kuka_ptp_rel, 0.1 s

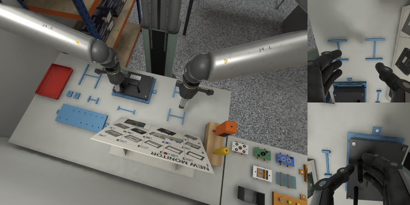R joints 81 20 -127 116 -56 -25 -9, 324 -98 86, -1 0 -100, -98 -19 1, 17, tips 0 -18 145, 23 16 147, 0 16 147, -23 15 146. L joints 84 47 -125 126 -60 -25 -23, 330 226 130, -1 0 -100, 99 -11 -1, 69, tips 0 44 145, 23 -43 147, 0 -43 147, -23 -43 147. Torso joints 925. Base. Camera 621 170 789, -33 -11 -94, -26 96 -2

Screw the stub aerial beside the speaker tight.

R: PTP_REL {A1 0.02, A2 0.03, A3 -0.33, A4 0.00, A5 0.55, A6 -0.25, A7 -11.46}
R: GRIP(15.9)
L: PTP_REL {A1 -0.12, A2 -0.01, A3 -0.04, A4 -0.11, A5 0.12, A6 -0.08, A7 -0.13}
L: GRIP(69.2)
SET_torso({t1 0.9})
